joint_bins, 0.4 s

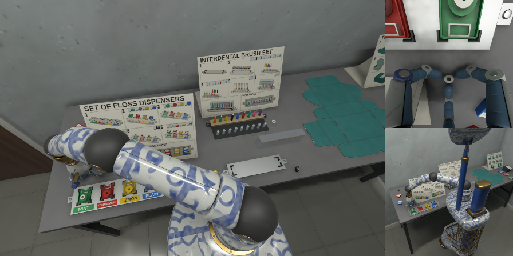R joints -60 70 -2 58 2 51 -4, 373 520 2, 0 1 -100, 48 88 1, 30, tips 0 -23 132, 20 11 132, -19 11 132. Torso joints 568. Base. Head -10 57. Camera 9 139 799, 54 -10 -83, -17 -98 0

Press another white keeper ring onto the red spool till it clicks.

128 128 128 128 128 128 128 35 128 133 128 125 126 128 132 126 128 128 128 128 128 128 128
